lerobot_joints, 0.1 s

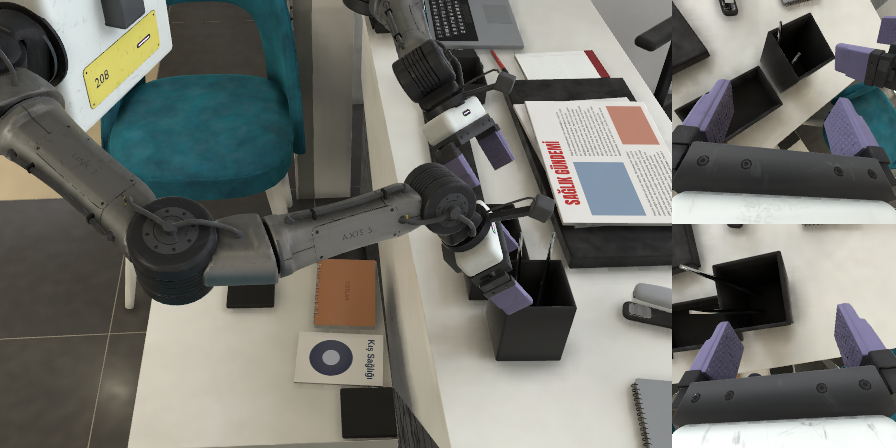R joints 75 25 -75 69 59 -57 25, 748 -133 939, 59 22 -78, 36 -93 0, 94. L joints 77 26 -81 91 43 -55 59, 673 30 976, 69 -35 -64, -33 -93 15, 94. Torso joints 293. Base. Camera 782 -916 1707, -25 70 -67, 94 35 1
{"right_j1.pos": 74.7, "right_j2.pos": 24.8, "right_j3.pos": -74.7, "right_j4.pos": 68.5, "right_j5.pos": 58.6, "right_j6.pos": -56.7, "right_j7.pos": 24.6, "right_grip.pos": 100, "left_j1.pos": 76.8, "left_j2.pos": 25.7, "left_j3.pos": -81.2, "left_j4.pos": 90.8, "left_j5.pos": 43.3, "left_j6.pos": -54.5, "left_j7.pos": 58.8, "left_grip.pos": 100, "t1.pos": 292.8, "forward.pos": 0.0, "left.pos": 0.0, "turn_left.pos": 0.0}

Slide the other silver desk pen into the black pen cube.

{"done": true}
